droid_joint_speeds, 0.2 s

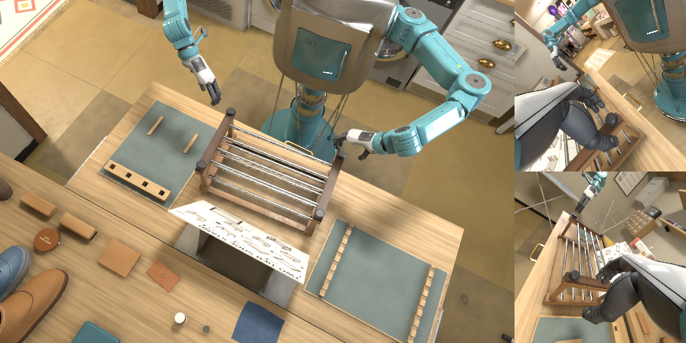R joints 109 72 -99 105 117 -52 -32, 483 -274 263, 9 13 -99, 54 83 16, 60, tips 15 9 124, 24 84 125, 7 84 125. L joints 103 51 -95 86 131 -76 -69, 479 219 240, 0 -4 -100, 16 99 -4, 59, tips 15 -10 124, 24 -83 126, 7 -84 125. Torso joints 346. Base. Camera 1139 114 1271, -41 -12 -90, -39 92 5

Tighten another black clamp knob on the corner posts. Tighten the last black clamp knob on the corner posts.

[0.00, 0.54, 0.10, 0.14, -0.24, 0.30, 0.38, 0.38, 0.000, 0.000, 0.000, 0.000, 0.000, 0.000, 0.000, 0.000, 0.000, 0.04, 0.65, 0.11, 0.35, -0.05, 0.49, 0.67, 0.38, 0.000, 0.000, 0.000, 0.000, 0.000, 0.000, 0.000, 0.000, 0.000, 0.000, 0.000, 0.000, 0.00]
